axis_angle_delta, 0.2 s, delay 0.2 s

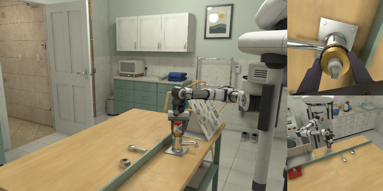R 592 132 932, 0 1 -100, 66 75 0, 46. Base. Camera -261 1020 1407, 78 -59 -21, -61 -80 0

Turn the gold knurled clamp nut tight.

position: 0.0 0.0 0.0; rotation: -0.07 0.02 -1.00 6.6; gripper: 3.7
base: 0.0 0.0 0.0
